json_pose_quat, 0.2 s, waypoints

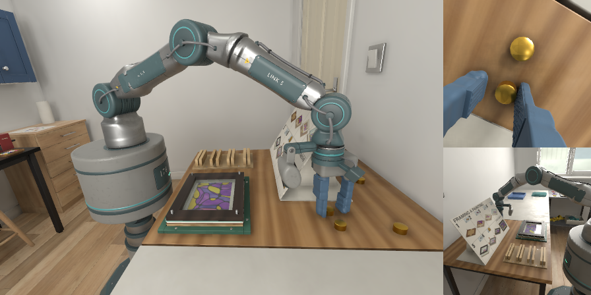R 696 -282 12, 0 0 -100, -98 -18 0, 38. Base. Camera 520 -757 352, -13 94 -32, 99 11 -8
{"arm": {"position": [0.696, -0.282, 0.012], "rotation": [0.002, -0.767, 0.642, -0.002], "gripper": 0.038}, "base": [0.000, 0.000, 0.000]}

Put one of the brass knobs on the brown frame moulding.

{"arm": {"position": [0.696, -0.281, 0.010], "rotation": [-0.001, -0.767, 0.642, -0.005], "gripper": 0.029}}
